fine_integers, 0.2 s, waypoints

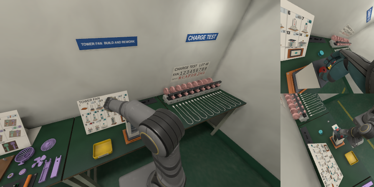R 458 56 260, 1 1 -100, 49 -87 0, 28, tips 12 19 104, 20 60 105, 5 60 106. Base. Camera 20 128 775, 75 -29 -60, -36 -93 0
45782,5608,25993,-30320,-7982,-111,2812,1227,1912,10419,1983,5981,10469,542,5988,10572,0,0,0

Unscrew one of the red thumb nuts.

45700,5596,25868,-31369,1508,46,2769,1252,1988,10418,1984,5987,10467,541,5994,10569,11,15,-2
